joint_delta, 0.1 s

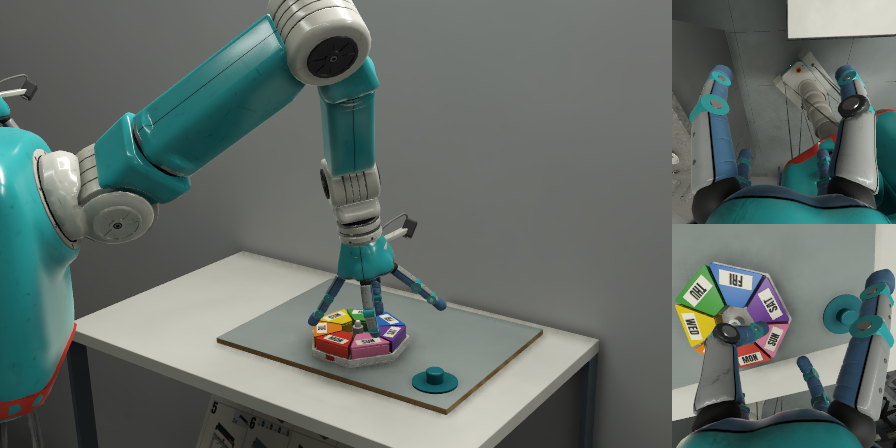R joints 33 135 -81 127 96 -36 -163, 171 -610 81, 4 -16 -99, -98 21 -8, 49, tips 0 -31 123, 93 0 111, 0 31 124, -91 0 113. L joints 107 19 -63 88 -74 101 4, 351 -52 282, 0 0 -100, 0 -100 0, 126, tips 0 73 123, 73 0 123, 0 -73 123, -73 0 123. Torso joints 462. Base. Camera -1050 -451 621, 95 -8 -31, -9 -100 -3

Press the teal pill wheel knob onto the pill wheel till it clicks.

R498502471446605482590499t500500500i503500498m500500500r497500497 B500500500
